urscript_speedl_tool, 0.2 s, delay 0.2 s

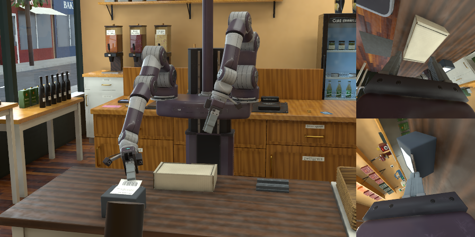R -167 503 1510, 14 39 -91, 8 91 41, 1. L 115 386 1764, -35 93 -15, 3 -15 -99, 70. Base. Camera 593, 0 19 98, 100 1 0

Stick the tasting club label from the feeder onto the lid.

speedl(in_tool([0.000, 0.000, 0.002, 0.00, 0.00, 0.00]), a=5) # right
rq_move(255) # right
speedl(in_tool([-0.001, 0.003, 0.003, 0.00, 0.00, 0.00]), a=5) # left
rq_move(64) # left
set_base([0.000, 0.000, 0.00])
